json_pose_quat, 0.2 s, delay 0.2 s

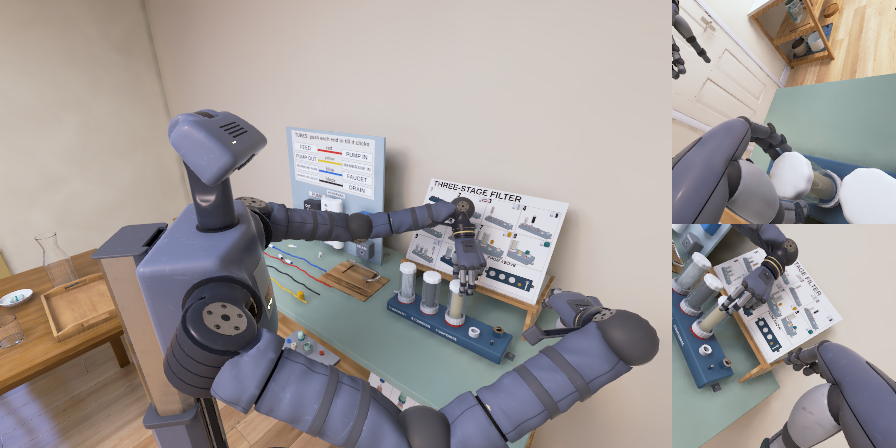R 698 -141 260, 29 31 -91, 22 90 38, 96, tips 15 -12 123, 21 106 124, 4 106 125, -13 107 122, -28 104 102. L 650 160 169, 0 1 -100, 12 99 1, 54, tips 16 -11 124, 24 -80 125, 6 -80 125, -10 -41 57, -22 -40 52. Base. Camera 213 -602 742, 9 91 -41, 99 -12 -3
{"right": {"position": [0.698, -0.141, 0.260], "rotation": [0.124, 0.139, 0.967, 0.176], "gripper": 0.096, "thumb": [0.015, -0.012, 0.123], "index": [0.021, 0.106, 0.124], "middle": [0.004, 0.106, 0.125], "ring": [-0.013, 0.107, 0.122], "little": [-0.028, 0.104, 0.102]}, "left": {"position": [0.650, 0.160, 0.169], "rotation": [0.001, 0.060, 0.998, 0.004], "gripper": 0.054, "thumb": [0.016, -0.011, 0.124], "index": [0.024, -0.080, 0.125], "middle": [0.006, -0.080, 0.125], "ring": [-0.010, -0.041, 0.057], "little": [-0.022, -0.040, 0.052]}, "base": [0.000, 0.000, 0.000]}

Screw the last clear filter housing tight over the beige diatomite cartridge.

{"left": {"position": [0.649, 0.160, 0.169], "rotation": [-0.001, -0.235, 0.972, 0.007], "gripper": 0.061, "thumb": [0.016, -0.009, 0.124], "index": [0.024, -0.084, 0.125], "middle": [0.006, -0.084, 0.125], "ring": [-0.010, -0.040, 0.063], "little": [-0.021, -0.039, 0.058]}}
